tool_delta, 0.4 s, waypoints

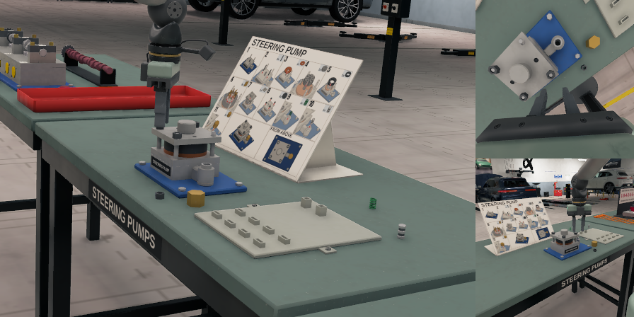R -130 331 1549, 0 100 1, -9 1 -100, 31. Base. Camera 460, 2 25 97, 100 -7 0

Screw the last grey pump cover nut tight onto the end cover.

R518583544499499431500 B500500500
